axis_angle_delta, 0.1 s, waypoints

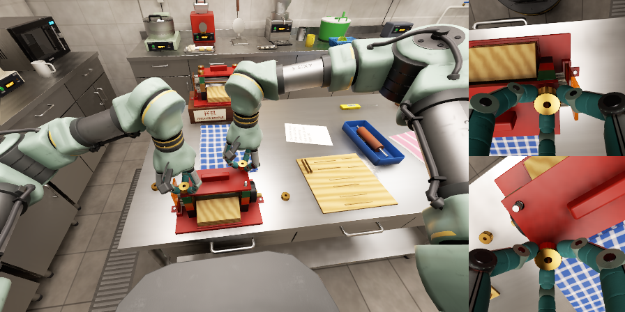R 478 -81 164, 0 1 -100, 87 49 0, 23, tips 0 -19 146, 18 10 146, -17 10 146. L 417 87 163, -1 -1 -100, -43 90 0, 24, tips 0 20 146, 17 -10 146, -17 -10 146. Base. Head -7 45. Camera 108 -10 570, 70 -9 -71, -12 -99 0

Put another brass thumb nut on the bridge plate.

right position: -0.1 0.0 -0.5; rotation: -0.43 0.03 -0.90 0.7; gripper: 0.9; thumb: 0.0 1.1 -0.5; index: -1.5 -0.8 -0.8; middle: 1.5 -0.8 -0.8
left position: 0.0 0.0 -0.5; gripper: 0.9; thumb: 0.0 -1.1 -0.5; index: -1.5 0.7 -0.7; middle: 1.4 0.8 -0.7
base: 0.0 0.0 0.0
head: 0.6 0.0
